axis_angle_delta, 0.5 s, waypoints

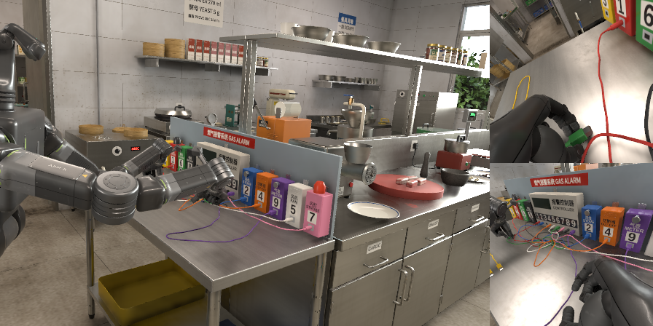R 576 18 133, -48 47 -74, 71 71 0, 14, tips 17 27 106, 17 67 108, 6 43 74, -10 40 66, -22 39 59. L 451 612 16, 15 3 -99, 57 -82 6, 18, tips 15 -30 125, 24 -63 125, 6 -62 124, -10 -41 66, -21 -39 60. Base. Camera 417 -1169 526, 24 95 -21, 97 -23 6

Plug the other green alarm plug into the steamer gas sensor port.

right position: 0.0 0.1 0.0; rotation: -0.82 -0.39 -0.41 0.2; gripper: 1.3; thumb: 0.0 0.0 0.0; index: 0.0 0.0 0.0; middle: 0.0 0.0 0.0; ring: 0.0 0.0 -0.1; little: 0.0 0.0 0.0
left position: 0.0 -0.1 -0.3; rotation: -0.93 0.28 -0.23 0.2; gripper: 0.0; thumb: 0.0 -0.6 0.0; index: 0.0 0.5 0.0; middle: 0.0 0.3 0.1; ring: 0.0 0.0 0.0; little: 0.0 0.0 0.0
base: 0.1 0.1 0.0
